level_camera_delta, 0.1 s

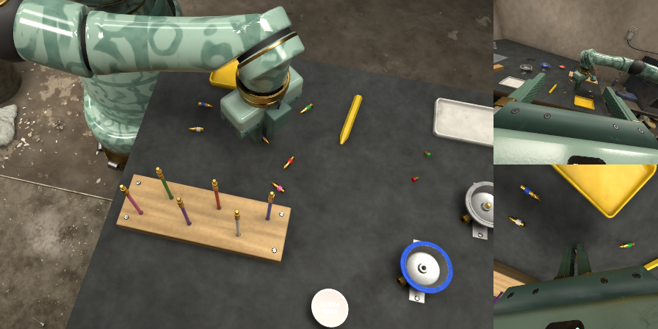R 23 615 326, 1 100 -1, 79 0 62, 8. L 148 387 624, -19 10 -98, -98 -6 19, 110. Camera 627, 0 92 40, 100 0 0

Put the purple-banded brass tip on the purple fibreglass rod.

R500501500501500500499 L500500500
